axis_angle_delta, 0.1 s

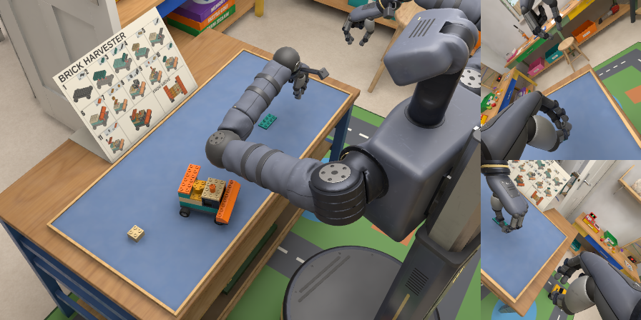R 481 -361 938, -1 0 -100, 92 40 -1, 19, tips 15 30 124, 24 64 125, 6 64 125, -10 40 66, -21 39 60. L 498 -129 845, 0 0 -100, -42 91 0, 5, tips 16 -36 124, 24 -59 125, 6 -53 125, -10 -42 57, -22 -41 51. Base. Camera -243 756 1859, 49 -43 -76, -66 -75 0

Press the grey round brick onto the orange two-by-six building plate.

right position: 0.0 0.0 0.0; rotation: -1.00 -0.05 -0.02 0.1; gripper: 1.9; thumb: 0.0 0.0 0.0; index: 0.0 0.0 0.0; middle: 0.0 -0.1 0.0; ring: 0.0 0.0 0.0; little: 0.1 0.0 -0.1
left position: -0.8 6.3 0.7; rotation: 0.30 0.34 0.89 1.1; gripper: 0.0; thumb: 0.0 -1.6 -0.6; index: -0.3 1.1 -0.5; middle: 0.0 0.6 -0.3; ring: -0.1 -0.1 -0.1; little: 0.0 -0.1 0.0
base: 0.0 0.0 0.0
